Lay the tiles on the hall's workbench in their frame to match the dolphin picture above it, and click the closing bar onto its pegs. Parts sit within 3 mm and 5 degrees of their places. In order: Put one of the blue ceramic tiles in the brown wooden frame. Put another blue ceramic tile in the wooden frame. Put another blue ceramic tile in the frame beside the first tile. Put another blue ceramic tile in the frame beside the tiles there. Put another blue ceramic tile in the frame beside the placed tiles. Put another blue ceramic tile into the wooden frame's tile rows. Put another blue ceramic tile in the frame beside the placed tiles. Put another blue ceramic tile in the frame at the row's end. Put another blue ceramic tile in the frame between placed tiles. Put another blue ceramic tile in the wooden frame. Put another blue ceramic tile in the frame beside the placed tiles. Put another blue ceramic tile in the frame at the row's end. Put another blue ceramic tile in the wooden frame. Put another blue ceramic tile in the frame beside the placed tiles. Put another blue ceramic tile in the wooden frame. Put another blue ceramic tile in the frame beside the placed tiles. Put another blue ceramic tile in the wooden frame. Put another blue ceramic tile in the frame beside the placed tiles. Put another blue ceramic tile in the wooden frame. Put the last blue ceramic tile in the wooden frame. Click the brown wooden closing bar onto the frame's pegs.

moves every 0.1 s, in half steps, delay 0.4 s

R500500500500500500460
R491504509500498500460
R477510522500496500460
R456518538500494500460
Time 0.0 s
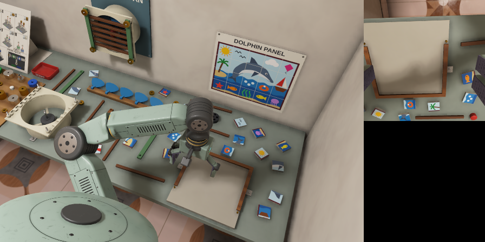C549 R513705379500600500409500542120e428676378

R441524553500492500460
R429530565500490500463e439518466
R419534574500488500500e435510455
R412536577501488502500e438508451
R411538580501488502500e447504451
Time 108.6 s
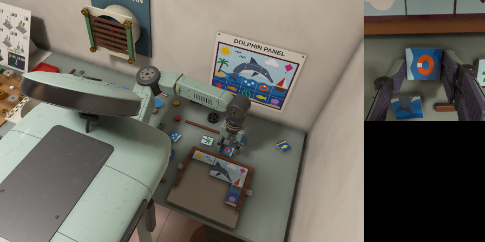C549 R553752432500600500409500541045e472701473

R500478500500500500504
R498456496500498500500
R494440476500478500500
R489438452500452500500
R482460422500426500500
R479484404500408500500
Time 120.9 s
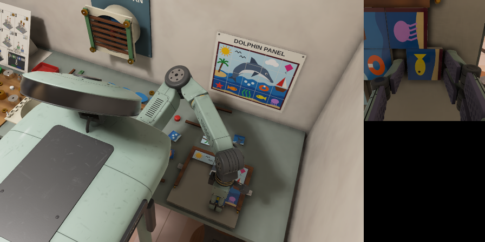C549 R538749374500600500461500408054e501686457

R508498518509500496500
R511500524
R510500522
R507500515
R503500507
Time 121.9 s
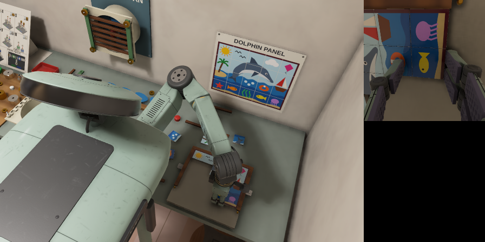C549 R540748379507599515462517409054e504684454

R498462496
R502472505
R503484507
hold
hold
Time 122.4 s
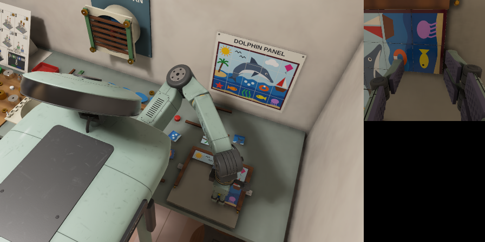C549 R540743379507599515462517409054e503683454

hold
B496502500
B485505500
B470510500
B456514501
B448516501
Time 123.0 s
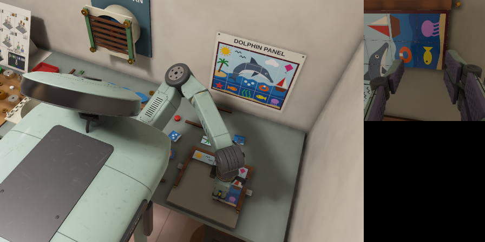C549 R540740379507599515462517409054e502681454

B447516500
B453515500
B463512500
B479507500
hold
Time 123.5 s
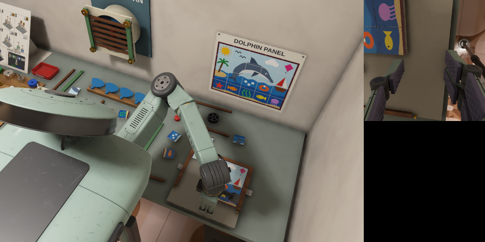C549 R527740364507599515462517409054e491681441

hold
hold
hold
hold
hold
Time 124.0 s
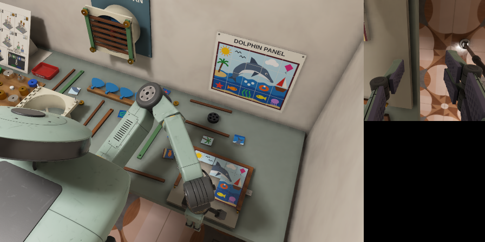C549 R518740354507599515462517409054e480681428

R497498521
R490496546
R484498575496498502500
R479500595495496502500
R473500611491496504500
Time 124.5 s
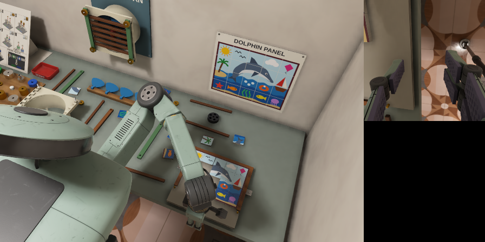C549 R519740354507599515462517409054e480681428

R465500621489498505500e364542558
R457500627487498506500e348532543
R451500625489496505500e347514521
R448500622489496505500e356512506
R443500622492496506500e365514498
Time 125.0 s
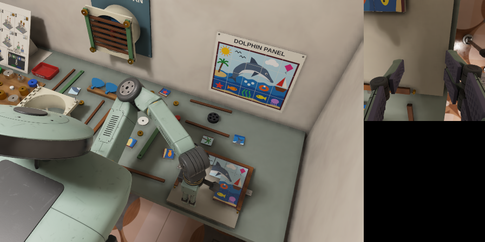C549 R513740377505599510464511407054e461689441

R438500620495496504500e374500483
R433502618499496503500e379502476
R429500614503496501500e387488464
R425500611503496501500e396490459
R419500607503496501500e409502460
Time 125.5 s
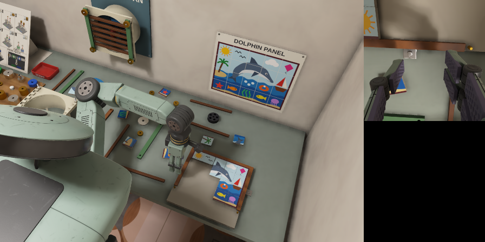C549 R500740409501600500466500406054e423695447

R416500606500496500500e413494454
R414500601500496500500e423490451
R409498599503496501500
R406500593503496501500e442506458
R404502589e449488455
